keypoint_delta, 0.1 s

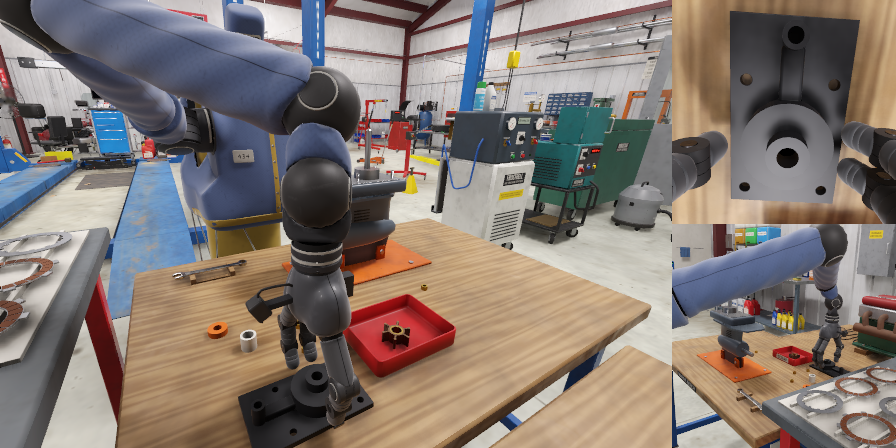R -21 344 331, 0 100 1, -48 -1 88, 85, tips 0 -55 177, 15 53 178, -15 54 178. Camera 384, 1 33 94, 100 -2 0

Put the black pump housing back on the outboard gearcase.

R500509501498500503502501495t500500500i500500500m500500500
